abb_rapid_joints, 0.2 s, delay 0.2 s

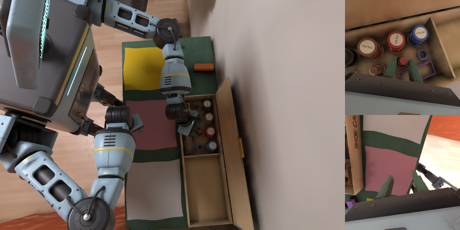R joints 116 29 -112 135 -96 76 -27, 292 -115 157, 6 -7 -100, -74 -67 0, 50. L joints 86 10 -99 80 41 -63 74, 562 -20 47, 53 -11 -84, -20 -98 0, 31. Torso joints 490. Base. Camera 491 -236 1039, -6 26 -96, 97 23 0
T_ROB_R: MoveAbsJ [116.0,28.9,-111.9,135.4,-96.2,76.1,-26.5], vmax, fine, tool0;
T_ROB_R: g_MoveTo 49.9;
T_ROB_L: MoveAbsJ [86.0,9.7,-98.8,80.4,41.2,-63.4,74.2], vmax, fine, tool0;
T_ROB_L: g_MoveTo 30.5;
Set_torso [490.5];
Set_base [0.0,0.0,0.0];

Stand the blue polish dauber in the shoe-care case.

T_ROB_L: MoveAbsJ [88.0,10.9,-97.3,83.4,42.9,-66.0,73.6], vmax, fine, tool0;
Set_base [0.0,-0.1,0.0];
